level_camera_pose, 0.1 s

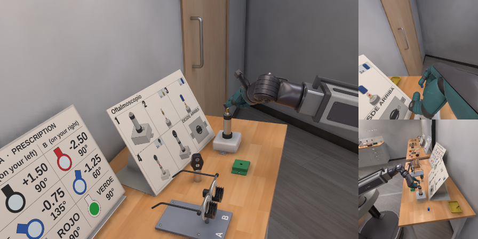R 149 478 1091, -68 64 35, 46 1 89, 6, tips 17 30 104, 18 65 105, 6 36 87, -9 31 78, -19 32 71. Base. Camera 646, -2 44 90, 100 5 0
R537619523432564535546501589006t500500500i500500500m500500500r500500500l500500500 B500500500

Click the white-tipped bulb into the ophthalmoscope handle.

R536623519432564535546500589001t500503500i501495499m500499499r500499499
